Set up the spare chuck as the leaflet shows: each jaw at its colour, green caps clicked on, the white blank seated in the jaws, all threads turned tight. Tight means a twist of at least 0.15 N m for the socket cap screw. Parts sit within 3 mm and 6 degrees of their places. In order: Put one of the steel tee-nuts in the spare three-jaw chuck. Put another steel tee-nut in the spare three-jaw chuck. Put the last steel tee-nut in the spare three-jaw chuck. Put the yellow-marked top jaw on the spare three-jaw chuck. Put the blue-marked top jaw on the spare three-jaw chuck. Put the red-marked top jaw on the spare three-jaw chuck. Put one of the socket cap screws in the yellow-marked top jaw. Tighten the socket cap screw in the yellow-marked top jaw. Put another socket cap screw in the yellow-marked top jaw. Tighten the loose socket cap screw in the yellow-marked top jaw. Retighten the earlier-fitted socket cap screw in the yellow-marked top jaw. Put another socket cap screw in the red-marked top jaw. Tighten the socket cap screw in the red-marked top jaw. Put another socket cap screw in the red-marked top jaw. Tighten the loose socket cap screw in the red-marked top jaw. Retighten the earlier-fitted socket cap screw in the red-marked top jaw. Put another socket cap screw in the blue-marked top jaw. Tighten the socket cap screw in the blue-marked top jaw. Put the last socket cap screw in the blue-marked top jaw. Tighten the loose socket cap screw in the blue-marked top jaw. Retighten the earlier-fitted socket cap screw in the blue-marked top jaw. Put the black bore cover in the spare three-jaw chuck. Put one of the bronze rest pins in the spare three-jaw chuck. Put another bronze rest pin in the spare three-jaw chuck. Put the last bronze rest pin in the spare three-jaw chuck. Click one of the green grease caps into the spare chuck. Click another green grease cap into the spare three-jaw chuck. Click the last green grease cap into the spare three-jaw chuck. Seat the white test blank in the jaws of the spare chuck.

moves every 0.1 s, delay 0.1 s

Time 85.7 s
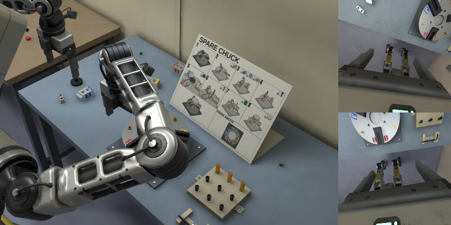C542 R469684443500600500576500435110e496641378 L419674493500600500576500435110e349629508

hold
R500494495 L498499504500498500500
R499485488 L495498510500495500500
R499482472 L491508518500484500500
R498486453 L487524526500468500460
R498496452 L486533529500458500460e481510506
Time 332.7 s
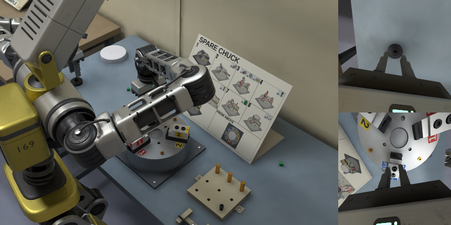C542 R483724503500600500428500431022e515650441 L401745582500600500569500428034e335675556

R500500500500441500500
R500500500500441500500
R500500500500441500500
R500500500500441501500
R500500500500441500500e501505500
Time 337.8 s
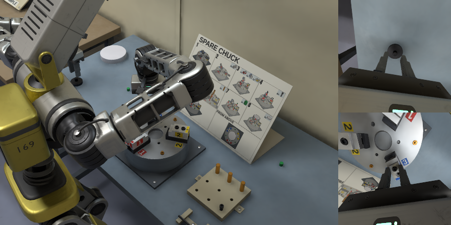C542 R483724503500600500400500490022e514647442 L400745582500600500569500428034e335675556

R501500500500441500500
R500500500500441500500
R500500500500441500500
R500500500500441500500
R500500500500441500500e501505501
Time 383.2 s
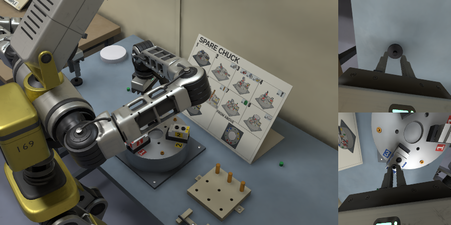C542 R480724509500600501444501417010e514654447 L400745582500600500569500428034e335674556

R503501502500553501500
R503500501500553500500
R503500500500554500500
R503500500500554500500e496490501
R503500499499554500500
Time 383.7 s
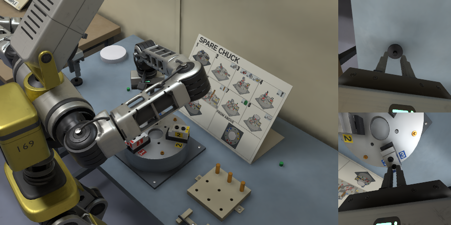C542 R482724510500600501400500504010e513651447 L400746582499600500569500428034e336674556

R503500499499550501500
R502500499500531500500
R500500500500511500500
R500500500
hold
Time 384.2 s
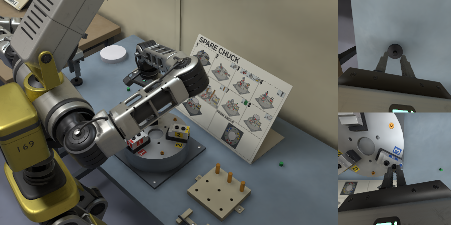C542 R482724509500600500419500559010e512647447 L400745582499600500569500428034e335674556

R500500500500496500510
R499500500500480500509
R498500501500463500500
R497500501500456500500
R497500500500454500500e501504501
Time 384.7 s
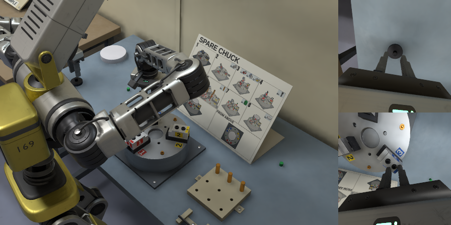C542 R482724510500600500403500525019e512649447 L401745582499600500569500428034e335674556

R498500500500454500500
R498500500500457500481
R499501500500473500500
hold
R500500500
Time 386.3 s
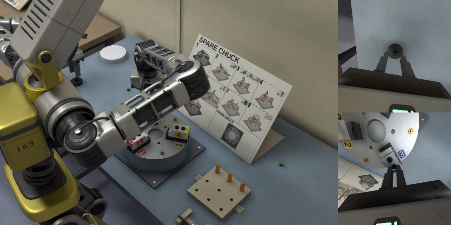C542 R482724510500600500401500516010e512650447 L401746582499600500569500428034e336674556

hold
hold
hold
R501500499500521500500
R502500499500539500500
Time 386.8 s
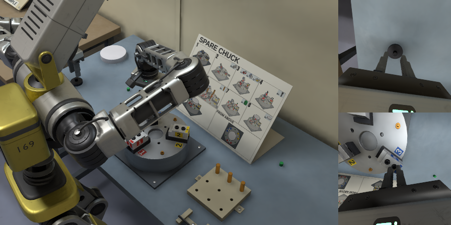C542 R482724510500600500410500543010e512648447 L400746582499600500569500428034e335675556

R501500499500529500500
hold
R500500500500502500500
hold
hold
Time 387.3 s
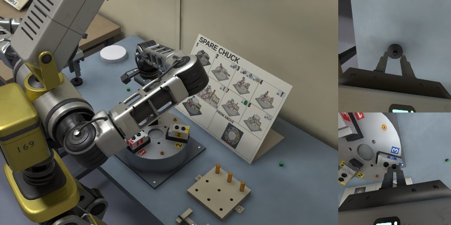C542 R483724509500600500433500574010e511646447 L401745582499600500569500428034e335675556

R499500501500477500510
R498500501500453500509
R497500501500445500500
R497500501500445500500e502506501
R497500500500444500500
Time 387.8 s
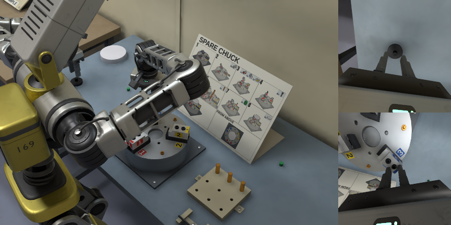C542 R482724509500600500402500518019e512649447 L401745582500600500569500428034e335675556

R497500500500444500500
R497501499500445500500
R498500499501445500500
R498500497500444500500
R498500497500448500481
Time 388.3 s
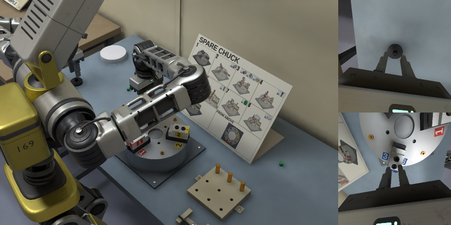C542 R480724509500600500435500424019e514654447 L400746582499600500569500428034e336674556

R499500498500468500500
R500500500500489500500
hold
R499500500500500500500
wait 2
R500500501500524500500e498494501
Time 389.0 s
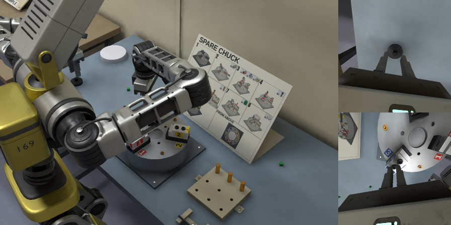C542 R480724508500600500470500405010e514655446 L401746582499600500569500428034e336674556

R501500502500545500500
R500500502500534500500
R500500501
hold
hold
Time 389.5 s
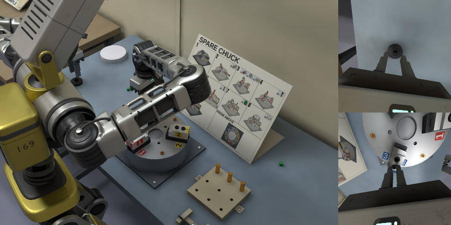C542 R480724509500600500433500426010e514653447 L401745582499600500569500428034e336674556

R501500501500525500500
R502500502500545500500
R501500501501534500500
R501500500501513500500
R500500499500503500500
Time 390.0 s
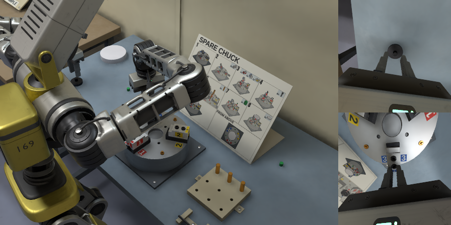C542 R481724510500600501408500461012e513652447 L400746582499600500569500428034e335674556

hold
hold
R500500499499500500510
R500500499499500500507
R500499500
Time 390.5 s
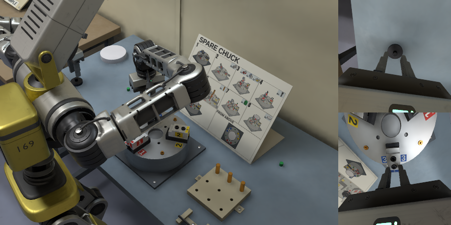C542 R481724509500600500408500462020e513652447 L400745582499600500569500428034e335674556

R500495501
R501491499500499500500
R503493493501490500500
R505497486501480500500e506497486
R506500483500475500500e507498484
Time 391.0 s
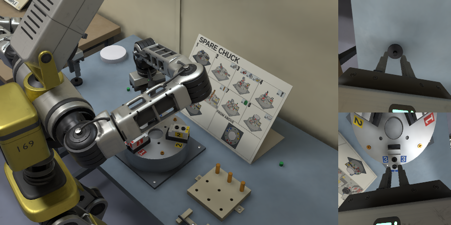C542 R482722507500600501412500452019e514651445 L400746582499600500569500428034e335674556

R506501484500476500500
R503504490500485500500
R501507496
R500507500
R500504500
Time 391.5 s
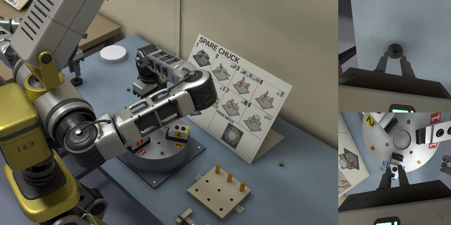C542 R484724502500600501429500430019e517652439 L400745582500600500569500428034e335675556

R500502500
R500501500500500500481
hold
hold
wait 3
R499500500500524500500
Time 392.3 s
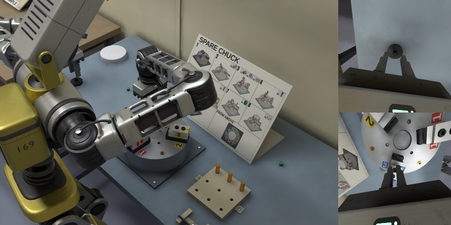C542 R484724502500600501429500430011e517652440 L400745582499600500569500428034e335675556

R498500499500545500500
R499500499500534500500
R500500500500513500500
R500500500
hold
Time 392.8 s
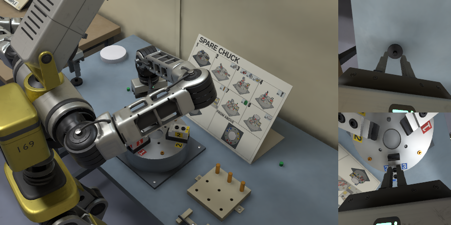C542 R483724502500600501406500466012e516651440 L401746582499600500569500428034e335675556

R500500500500500500510
R500500500500500500508
hold
hold
R500499500 L500501500
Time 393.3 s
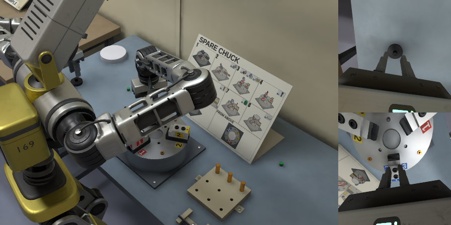C542 R483724502500600501406500467020e516651440 L400745582499600500569500428034e335675556

R500495500 L499507498
R500491499 L499514497
R503484496500501500500 L499517497
R507478490500502500500 L499516499500499499500
R514472478500505500500 L500509500
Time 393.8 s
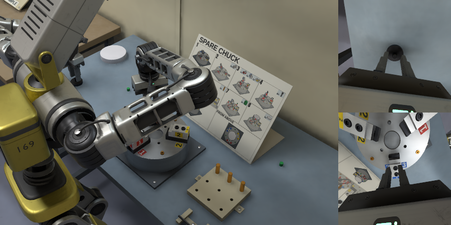C542 R484719500500600501405500468020e516649438 L400751581500600500569500428034e336674556

R520468468500508500500e506482459 L500503500500500500466
R525466463500511500500
R526466461499514501500
R525466461499515501500
R525466461499516500500
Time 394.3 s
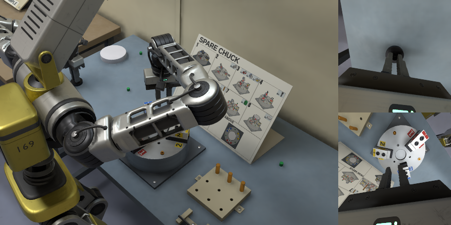C542 R496701482500600501401500487020e519641416 L400753581500600500570500428013e337674557

R525466461499516500500
R525466462499515500500e491495458
R526466462499513500500e489496461
R525470463499511500500
R519484472499507500500
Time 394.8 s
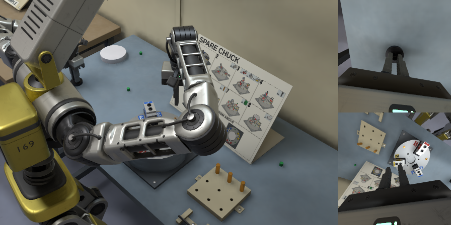C542 R510683461500600501401500513020e516639392 L400753581500600500570500428013e337674557

R511497483499503500500
R506501492
R502501498
hold
R500500500500501500500
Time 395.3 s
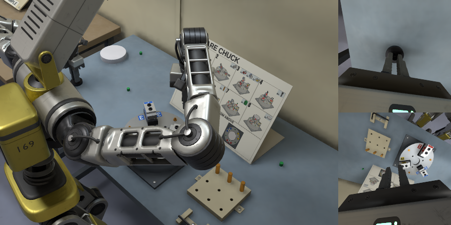C542 R514681455500600500402499518020e514641384 L400753581500600500570500428013e337674557

R500500500
hold
L501498499
L506491494500501500500
L512482487500502500500
L524478474500505500500
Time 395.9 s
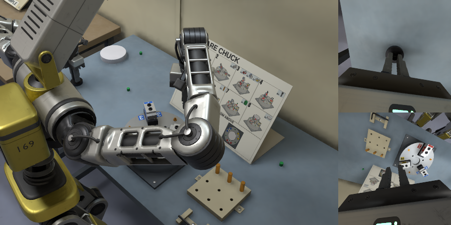C542 R514681455500600500402499519020e514641384 L401752580500600500569500428013e337674557

L534478462500509500500
L539480456500512500500
L540481456500514500500
L540481456499515500500
Re500500500 L539481456499517500500e552487525
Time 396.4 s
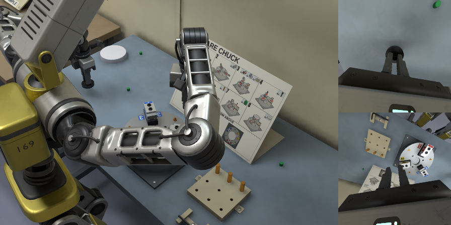C542 R514681455500600500402500519020e514641384 L419740561500600501555501417013e348671566

L539481456500519499500e560483521
L540481456500520499500
L540481456499520500500
L540481456499521500500
L540481456499521500500
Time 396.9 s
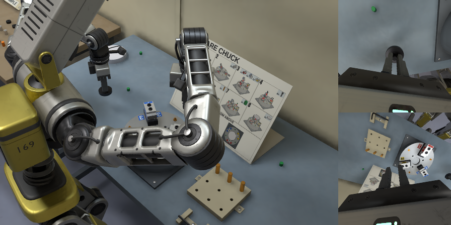C542 R514681455500600500402500519020e514641384 L440730537500600500523500403013e382663577

L540481456500521499500e568483487
L540481456500521499500e564482480
L541481456499520499500e560486474
L541482456499519500500e555490471
L540484455500518500500e552492466
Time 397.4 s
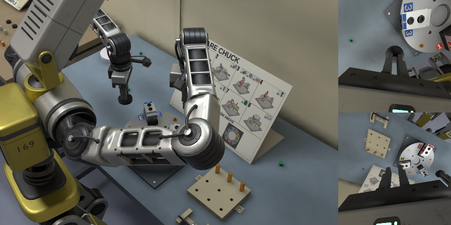C542 R514681455500600500402500519020e514641384 L462720512500600500484500401013e419654568

L541490454500516499500e549496462
L541499455500515499500e544502461
L535516462499513499500e536510465
L527531471499511499500
L515535485500507499500
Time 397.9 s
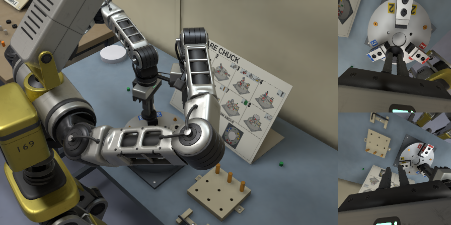C542 R514681455500600501402500519020e514641384 L484719489499600500455500411013e444654548

L505531496500503499500
L500518502
L500506502500500500500
L500500501
hold
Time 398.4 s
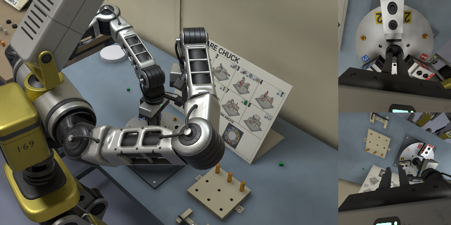C542 R514681455500600500402499519020e514641384 L487731485500600500449500414013e449661544

hold
hold
L500500500
L500501501
L500503501
L500504501
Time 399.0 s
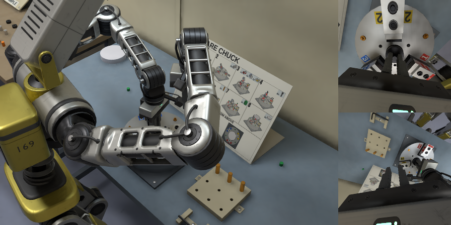C542 R514681455500600501402499519020e514641384 L487732485500600500449500414013e449661544

L500505500
L500505500
L500505500
L500504500
L500504500
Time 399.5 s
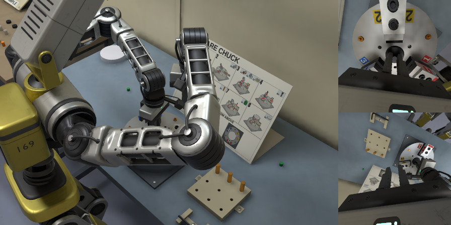C542 R514681455500600501402499519020e514641384 L487735485500600500449500414013e449663544

L500504500
L500504500
hold
L500499500
hold
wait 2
